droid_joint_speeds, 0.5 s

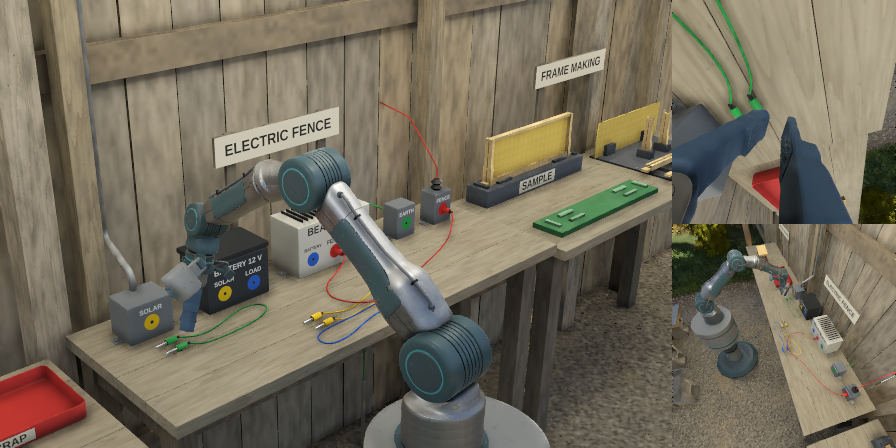R joints 17 46 78 19 55 -60, 682 -135 86, 11 24 -96, -53 83 15, 20. Torso joints 166. Base. Camera -385 1313 1111, 40 -82 -40, -90 -43 0

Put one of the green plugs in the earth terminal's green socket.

[0.00, 0.58, -1.03, -0.16, 0.85, -0.86, 0.78, 0.000, 0.000, 0.000, 0.000]
